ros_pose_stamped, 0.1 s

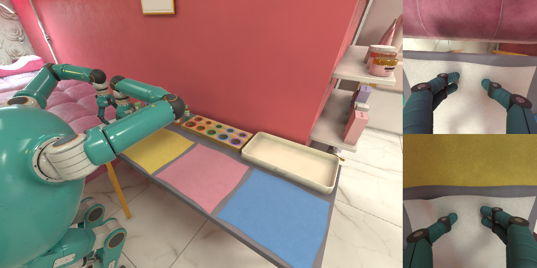R 413 3 16, 0 0 -100, -100 0 0, 42, tips 0 -31 145, 12 27 146, -12 28 146. L 416 182 17, 0 -1 -100, 100 -1 0, 41, tips 0 30 145, 12 -26 146, -12 -30 146. Base. Camera 14 -749 503, 65 52 -55, 61 -79 -2
right_pose: {position: {x: 0.4129, y: 0.0026, z: 0.0165}, orientation: {x: -0.708, y: 0.706, z: 0.002, w: 0.001}}
right_gripper: {position: 0.0416}
right_thumb: {thumb_x: 0.0000, thumb_y: -0.0312, thumb_z: 0.1449}
right_index: {index_x: 0.0115, index_y: 0.0265, index_z: 0.1456}
right_middle: {middle_x: -0.0115, middle_y: 0.0284, middle_z: 0.1458}
left_pose: {position: {x: 0.4164, y: 0.1815, z: 0.0169}, orientation: {x: 0.710, y: 0.705, z: -0.004, w: 0.005}}
left_gripper: {position: 0.0408}
left_thumb: {thumb_x: 0.0000, thumb_y: 0.0297, thumb_z: 0.1451}
left_index: {index_x: 0.0115, index_y: -0.0264, index_z: 0.1458}
left_middle: {middle_x: -0.0115, middle_y: -0.0299, middle_z: 0.1460}
base: {forward: 0.0000, left: 0.0000, turn_left: 0.000}

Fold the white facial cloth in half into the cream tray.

right_pose: {position: {x: 0.4119, y: 0.0026, z: 0.0156}, orientation: {x: -0.708, y: 0.706, z: 0.002, w: 0.001}}
right_gripper: {position: 0.0506}
right_thumb: {thumb_x: 0.0000, thumb_y: -0.0331, thumb_z: 0.1451}
right_index: {index_x: 0.0115, index_y: 0.0338, index_z: 0.1472}
right_middle: {middle_x: -0.0115, middle_y: 0.0354, middle_z: 0.1478}
left_pose: {position: {x: 0.4161, y: 0.1817, z: 0.0154}, orientation: {x: 0.710, y: 0.705, z: -0.005, w: 0.005}}
left_gripper: {position: 0.0554}
left_thumb: {thumb_x: 0.0000, thumb_y: 0.0354, thumb_z: 0.1456}
left_index: {index_x: 0.0115, index_y: -0.0384, index_z: 0.1478}
left_middle: {middle_x: -0.0115, middle_y: -0.0359, middle_z: 0.1480}
base: {forward: -0.0001, left: 0.0000, turn_left: 0.000}
